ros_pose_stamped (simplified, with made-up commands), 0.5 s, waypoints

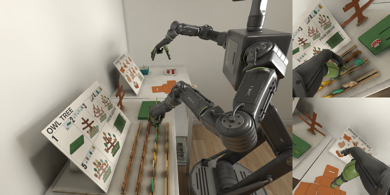R 476 -296 274, 0 0 -100, 100 8 0, 96, tips 15 -12 123, 24 105 124, 6 106 125, -10 40 66, -21 39 60. L 447 208 70, 6 1 -100, -100 -7 -6, 0, tips 15 -42 124, 24 -54 126, 7 -55 125, -10 -40 58, -21 -41 53. Base. Camera 339 877 554, 20 -87 -44, -98 -19 -7
right_pose: {position: {x: 0.4763, y: -0.2956, z: 0.2745}, orientation: {x: 0.679, y: 0.734, z: 0.000, w: 0.001}}
right_gripper: {position: 0.0960}
right_thumb: {thumb_x: 0.0150, thumb_y: -0.0123, thumb_z: 0.1230}
right_index: {index_x: 0.0239, index_y: 0.1054, index_z: 0.1244}
right_middle: {middle_x: 0.0061, middle_y: 0.1063, middle_z: 0.1253}
right_ring: {ring_x: -0.0096, ring_y: 0.0399, ring_z: 0.0665}
right_little: {little_x: -0.0210, little_y: 0.0385, little_z: 0.0599}
left_pose: {position: {x: 0.4466, y: 0.2080, z: 0.0704}, orientation: {x: -0.730, y: 0.682, z: -0.021, w: 0.024}}
left_gripper: {position: 0.0000}
left_thumb: {thumb_x: 0.0155, thumb_y: -0.0420, thumb_z: 0.1244}
left_index: {index_x: 0.0241, index_y: -0.0543, index_z: 0.1256}
left_middle: {middle_x: 0.0074, middle_y: -0.0548, middle_z: 0.1251}
left_ring: {ring_x: -0.0099, ring_y: -0.0403, ring_z: 0.0580}
left_little: {little_x: -0.0211, little_y: -0.0406, little_z: 0.0531}
base: {forward: 0.0000, left: 0.0000, turn_left: 0.000}

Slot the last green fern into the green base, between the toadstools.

right_pose: {position: {x: 0.4766, y: -0.2956, z: 0.2744}, orientation: {x: 0.679, y: 0.734, z: 0.000, w: 0.002}}
right_thumb: {thumb_x: 0.0149, thumb_y: -0.0120, thumb_z: 0.1231}
right_index: {index_x: 0.0235, index_y: 0.1055, index_z: 0.1243}
right_middle: {middle_x: 0.0054, middle_y: 0.1063, middle_z: 0.1253}
right_ring: {ring_x: -0.0097, ring_y: 0.0399, ring_z: 0.0667}
right_little: {little_x: -0.0211, little_y: 0.0386, little_z: 0.0602}
left_pose: {position: {x: 0.4472, y: 0.2072, z: 0.0786}, orientation: {x: -0.730, y: 0.682, z: -0.020, w: 0.023}}
left_thumb: {thumb_x: 0.0178, thumb_y: -0.0620, thumb_z: 0.1163}
left_index: {index_x: 0.0213, index_y: -0.0430, index_z: 0.1211}
left_middle: {middle_x: 0.0059, middle_y: -0.0447, middle_z: 0.1201}
left_ring: {ring_x: -0.0101, ring_y: -0.0435, ring_z: 0.0555}
left_little: {little_x: -0.0213, little_y: -0.0417, little_z: 0.0513}
base: {forward: -0.0001, left: 0.0000, turn_left: 0.000}
